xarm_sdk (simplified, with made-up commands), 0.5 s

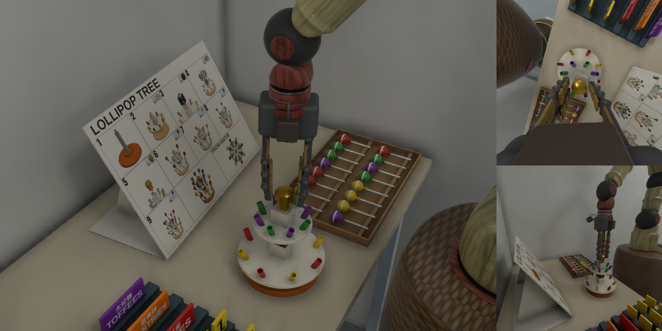R 390 105 190, 0 0 -100, 81 58 0, 41. Base. Camera -51 712 788, 53 -61 -59, -76 -65 0
arm.set_servo_cartesian([390.3, 105.5, 190.3, -180.0, 0.0, 125.5])
arm.set_gripper_position(266)
base.move(0.0, 0.0, 0.0)

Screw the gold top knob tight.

arm.set_servo_cartesian([389.5, 105.1, 189.8, -180.1, 0.0, 174.8])
